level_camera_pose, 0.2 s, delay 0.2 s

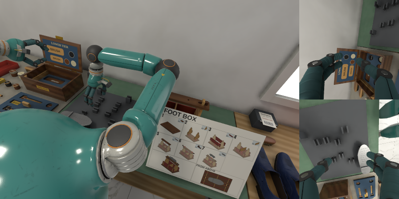R -205 528 581, -8 100 -2, -42 -5 -90, 85, tips 0 -52 146, 12 51 147, -12 51 147. L -465 373 687, 42 47 78, -8 87 -48, 32, tips 0 25 145, 12 -24 146, -12 -24 146. Base. Camera 711, 7 66 75, 99 -11 0
R449632395492600498458495410085t500500500i500500500m500500500 L384593422542547578492587452032t500500500i500500500m500500500 B500500500

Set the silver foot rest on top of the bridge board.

R427641389497600501468499405086i500501500
